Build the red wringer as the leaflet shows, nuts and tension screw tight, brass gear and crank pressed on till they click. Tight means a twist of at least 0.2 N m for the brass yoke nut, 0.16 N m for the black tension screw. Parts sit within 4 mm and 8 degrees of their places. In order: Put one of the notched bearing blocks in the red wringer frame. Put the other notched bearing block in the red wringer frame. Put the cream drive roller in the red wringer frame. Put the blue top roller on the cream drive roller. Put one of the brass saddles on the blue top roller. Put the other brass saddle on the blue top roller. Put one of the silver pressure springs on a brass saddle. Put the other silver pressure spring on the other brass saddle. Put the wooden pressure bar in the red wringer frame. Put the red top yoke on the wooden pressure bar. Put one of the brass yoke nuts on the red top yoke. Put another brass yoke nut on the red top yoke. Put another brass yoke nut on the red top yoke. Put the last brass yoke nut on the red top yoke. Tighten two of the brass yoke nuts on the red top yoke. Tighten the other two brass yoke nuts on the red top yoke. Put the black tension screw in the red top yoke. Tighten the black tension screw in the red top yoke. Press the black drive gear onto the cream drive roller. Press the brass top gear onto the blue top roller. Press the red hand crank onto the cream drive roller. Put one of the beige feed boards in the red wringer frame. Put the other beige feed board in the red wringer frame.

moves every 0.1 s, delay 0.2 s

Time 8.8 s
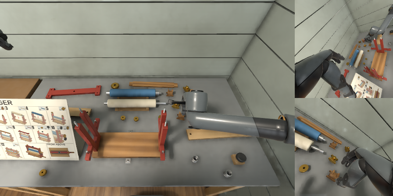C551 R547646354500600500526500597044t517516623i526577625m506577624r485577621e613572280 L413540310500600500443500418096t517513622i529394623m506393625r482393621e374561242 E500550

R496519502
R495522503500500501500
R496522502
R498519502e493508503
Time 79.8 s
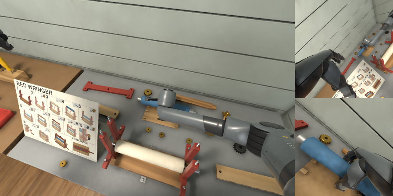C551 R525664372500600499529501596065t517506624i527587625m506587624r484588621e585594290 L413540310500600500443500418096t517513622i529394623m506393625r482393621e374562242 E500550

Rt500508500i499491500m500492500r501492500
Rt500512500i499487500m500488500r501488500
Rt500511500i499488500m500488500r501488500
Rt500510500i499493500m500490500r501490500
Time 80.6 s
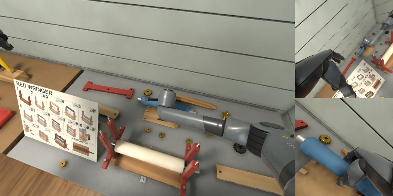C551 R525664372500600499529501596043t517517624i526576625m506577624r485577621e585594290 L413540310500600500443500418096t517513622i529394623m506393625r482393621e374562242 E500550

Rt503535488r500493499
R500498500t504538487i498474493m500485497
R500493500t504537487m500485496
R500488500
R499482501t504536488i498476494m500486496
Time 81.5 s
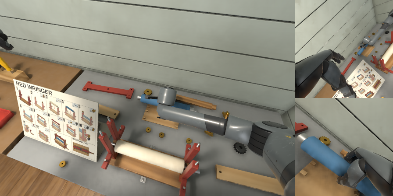C551 R525658371500600499529501596039t517519623i526575625m506575625r485577621e587592290 L413540310500600500443500418096t517513622i529394623m506393625r482393621e374562242 E500550

R500472500t502528493i499482496e505490504
R499478499t502528493m500490498e504493503
R500483499e503495503
R500489499e502497501
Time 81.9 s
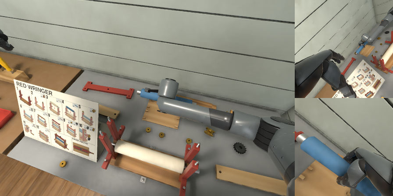C551 R525648371500600499529501596040t517519623i526575625m506575625r485577621e589589291 L413541310500600500443500418096t517513622i529394623m506393625r482393621e374562241 E500550

Re500498501
hold
hold
hold
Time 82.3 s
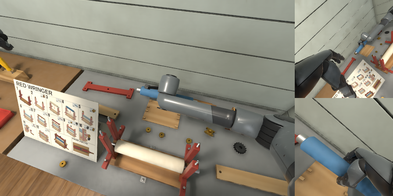C551 R525644371500600499529501596040t517518623i526574625m506575625r485576621e590588292 L413540310500600500443500418096t517513622i529394623m506393625r482393621e373562242 E500550

hold
R500495499
hold
R500495499
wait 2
R500489499
R500481499
R499472499
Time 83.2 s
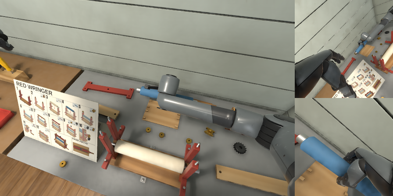C551 R525644371500600499529501596040t517518623i526574625m506575625r485576621e590588292 L413541310500600500443500418096t517513622i529394623m506393625r482393621e374562241 E500550

R499467499
R500459500499500500500e505485507
R501454500e505482508
R500449500499500501500e503482508
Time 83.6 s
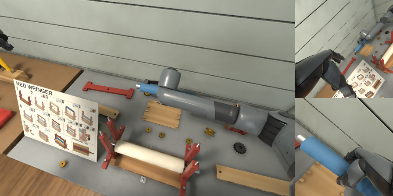C551 R525633371500600499529501596040t517518624i526574625m506575625r485576621e591583293 L413541310500600500443500418096t517513622i529394623m506393625r482393621e374562242 E500550

R500448499e501482509
R499448499e500481510
R499448499499500500500e499480510
R500449500e498480510
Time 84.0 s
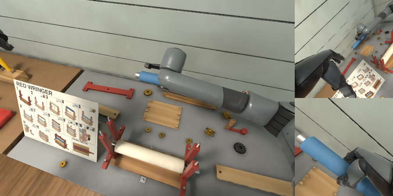C551 R525615372499600498529502596040t517518624i526574625m506575625r485576621e592578296 L413541310500600500443500418096t517513622i529394623m506393625r482393621e373562241 E500550

R500452500499500500500e497482509
R500459499e496484508
R500466499e497486506
R500474499e497489505
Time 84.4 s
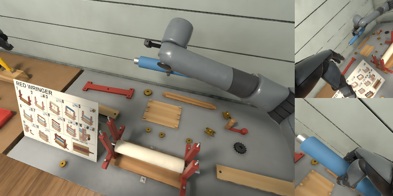C551 R525594372499600497529503596040t517518624i526574625m506575625r485576621e592570300 L413540310500600500443500418096t517513622i529394623m506393625r482393621e374562241 E500550

R500481499e497492504
R499488499e499496502
Re500497501
hold
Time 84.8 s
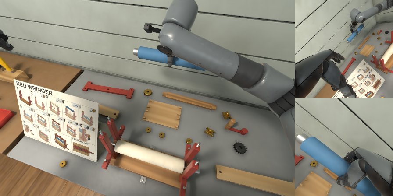C551 R525584372499600496529504596040t517518624i526574625m506575625r485576621e590565302 L413541310500600500443500418096t517513622i529394623m506393625r482393621e374562242 E500550

hold
B499500500
B491500500
B476500500
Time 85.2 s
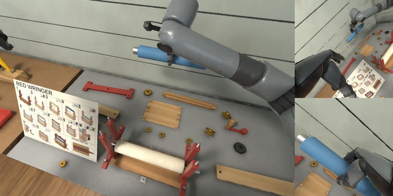C551 R525583372499600496529504596040t517518624i526574625m506575625r485576621e590565302 L413540310500600500443500418096t517513622i529394623m506393625r482393621e373562241 E500550

R500494495500500500500 B462500500
B453500501
B450500501
B454500501
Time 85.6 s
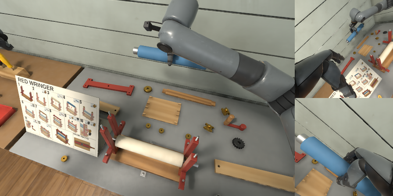C551 R525585371499600495529505596040t517518624i526574625m506575625r485576621e590565299 L413541310500600499443499418096t517513622i529394623m506393625r482393621e374561238 E500550

B465500500
B480500500
hold
Rt502528493i499484496m500491497
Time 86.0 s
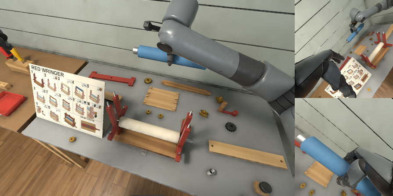C550 R525583372499600497529503596040t517518624i526574625m506575625r485576621e590565304 L413540310500600500443501418096t517513622i529394623m506393625r482393621e374562243 E500551

hold
hold
hold
hold
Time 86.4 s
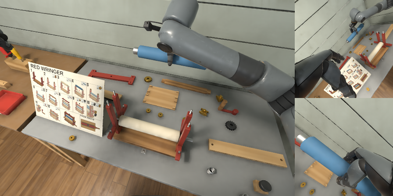C551 R525584372499600495529505596040t517518624i526574625m506575625r485576621e590565301 L413541310500600499443500418096t517513622i529394623m506393625r482393621e373562241 E500550

hold
hold
hold
hold
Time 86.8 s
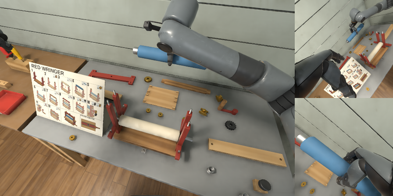C551 R525583372499600496529504596040t517518624i526574625m506575625r485576621e590565302 L413540310500600500443500418096t517513622i529394623m506393625r482393621e374562242 E500550

R497495491500500500500
R493495484499500501500
R489495477497500501500e500500500
R486495471497500501500e503490501
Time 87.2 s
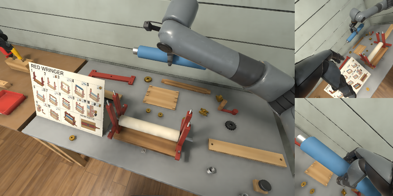C551 R524583371499600496529504596040t517518624i526574625m506575625r485576621e590565302 L413540310500600500443500418096t517513622i529394623m506393625r482393621e373562242 E500550

R482494464496500501500e508478501
R479494459495500502500e507471502
R478494456495500502500t502529493i499483496m500490497e503468503
R478495455494500502500e501467503
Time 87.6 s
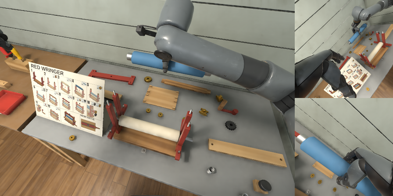C551 R518583358497600491529509595040t517518624i526574625m506575625r485576621e592561302 L413540310500600500443500418096t517513622i529394623m506393625r482393621e374562241 E500550

R477496455494499502500e498466503 Le500500500
R477499456494499502500e496468503
R481509462494500502500e492486504
R485519469495500501500e492504505
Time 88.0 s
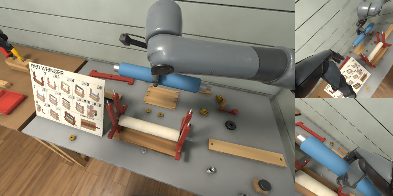C551 R508583339495598483528518594040t517518624i526574625m506575625r485576621e593548303 L413540310500600500443500418096t517513622i529394623m506393625r482393621e374562242 E500550

R491526482496500501500e495509503
R497527494
R500521500
R501513500
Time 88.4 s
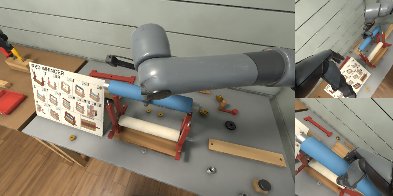C551 R502592325493597476527525593040t517518624i526574625m506575625r485576621e590546305 L413540310500600500443500418096t517513622i529394623m506393625r482393621e374562242 E500550

R500505499
hold
hold
hold
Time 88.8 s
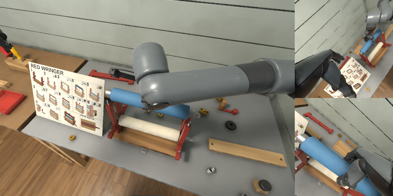C551 R502599325493597475527526593040t517518624i526574625m506575625r485576621e590550305 L413540310500600500443500418096t517513622i529394623m506393625r482393621e373561242 E500550

R502502500
R502508500
R501510500
R501510499
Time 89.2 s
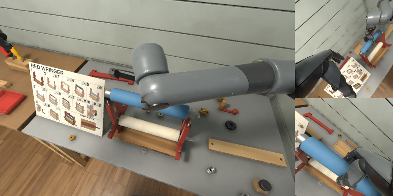C551 R502601325493597475527526593040t517518624i526574625m506575625r485576621e590551305 L413540310500600500443500418096t517513622i529394623m506393625r482393621e374561242 E500550

R500510499500499500500
R500510499
R500511500
R500512499
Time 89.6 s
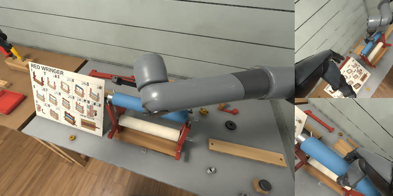C551 R502607325493597475526526593040t517518624i526574625m506575625r485576621e590554304 L413540310500600500443500418096t517513622i529394623m506393625r482393621e374561242 E500550

R500515500
R500520500
R501524500
R501526500e499510498
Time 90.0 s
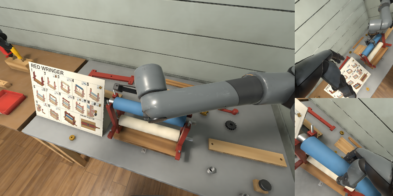C551 R502615325493597475526526593040t517518624i526574625m506575625r485576621e590558304 L413540310500600500443500418096t517513622i529394623m506393625r482393621e374561242 E500550

R501522500e498507499
R500516500e499507499
R501512500e499506499
R500508500e499504499
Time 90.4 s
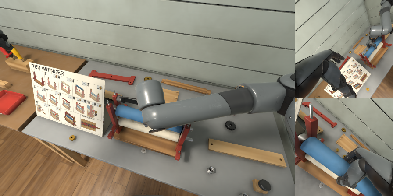C551 R502626325493597475526526593040t517518624i526574625m506575625r485576621e589562304 L413540310500600500443500418096t517513622i529394623m506393625r482393621e374562242 E500550

R500506500e500504499
R500508499t500521495i499487497m500492498r500497500e499502500
R501505499t500507499i500495499m500497499r500499500e500501500
Rt500499500i500501500m500501500r500501500
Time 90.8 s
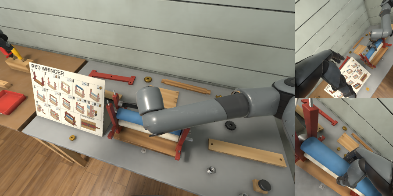C551 R502632325493597475527526593040t517518624i526574625m506575625r485576621e589565303 L413540310500600500443500418096t517513622i529394623m506393625r482393621e374562242 E500550

Rt500499500i500502500m500502500r500502500
Rt500499500i500502500m500502500r500502500
Rt500498500i500502500m500502500r500503500
Rt500495500i501505500m500505500r500505500
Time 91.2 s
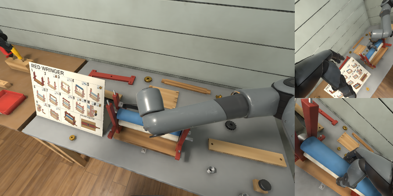C551 R502632325493597475527526593044t517516624i526576625m506577625r485578621e589565303 L413540310500600500443500418096t517513622i529394623m506393625r482393621e374562242 E500550

Rt500490500i501510500m500510500r499510500
Rt500492500r499508500
Rt500495500r500504500
R500500500
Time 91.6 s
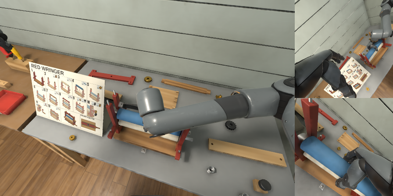C551 R502632325493597475527526593061t517508624i527585625m506585625r484586621e589565303 L413540310500600500443500418096t517513622i529394623m506393625r482393621e374561242 E500550

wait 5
R500500500
hold
hold
R500492500
R500483500
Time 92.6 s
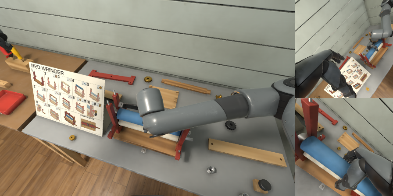C551 R502632325493597475527526593064t517506624i527587625m506587625r484587621e589565303 L413540310500600500443500418096t517513622i529394623m506393625r482393621e374561242 E500550

R500474500
R500465500
R501456501e502477503
R503453502500501500500t500503500i500498500m500497500r500497500
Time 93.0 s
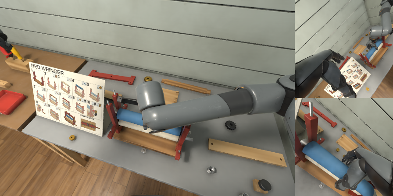C551 R502621325492597476527526593064t517506624i527587625m506587625r484587621e590561304 L413540310500600500443500418096t517513622i529394623m506393625r482393621e374561242 E500550

R517466507501502499500t500505500i499492500m500495500r500495500
R533483514502504498500t500505500i499490500m500495500
R543500518503505498500t500505500i500496500m500495500r500495500
R547511520504505498500t500504500i500497500m500495500r500495500
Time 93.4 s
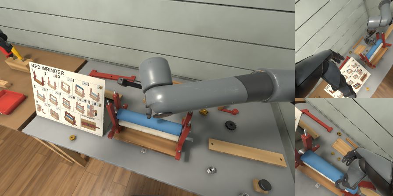C551 R507607328493597477529524593057t517509624i527582625m506584625r484583621e593554303 L413540310500600500443500418096t517513622i529394623m506393625r482393621e374561242 E500550

R547516520504505498500t500504500m500495500e529497475
R546516520504505498500t500504500i500498500r500497500e526495475
R546516519504506498500t500506499i500496499e522498476
R547516520504506498500t500501500i500499500e519499477
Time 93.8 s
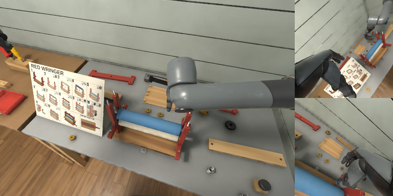C551 R530613338494598484538517591046t517515624i526578625m506577625r485578621e609551291 L413540310500600500443500418096t517513622i529394623m506393625r482393621e373562242 E500550

R547517520504506497500t499500500e516496480
R547516519504506498500t500499500
R546515520504505498500
R546515520505505498500
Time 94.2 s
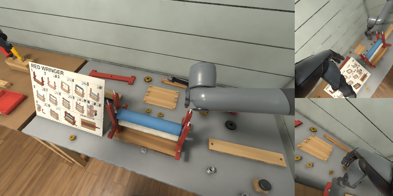C550 R548618346496599489545512588044t517517624i526577625m506577625r485577621e615549284 L413539310500600500443500418096t517513622i529394623m506393625r482393621e373560242 E500550

R546519519504506498500
R544521518504506498500
R539527517504505498500
R533532514504504498500e500511498
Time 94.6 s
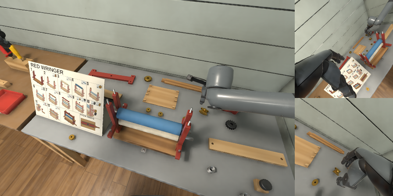C550 R568626355497600495553505585044t517517623i526577625m506577625r485577621e619549276 L413539310500600500443500418096t517513622i529394623m506393625r482393621e373560242 E500550

R519534508503503498500e497513503
R506534502e495515506
R500528500501501500500
R499518500
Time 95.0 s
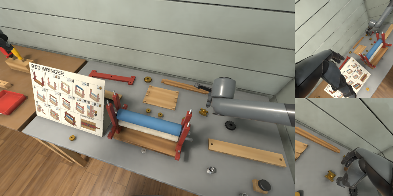C551 R580643360500600500558500582044t517517623i526577625m506577625r485577621e619557276 L413540310500600500443500418096t517513622i529394623m506393625r482393621e373562242 E500550

R499509500
hold
hold
hold
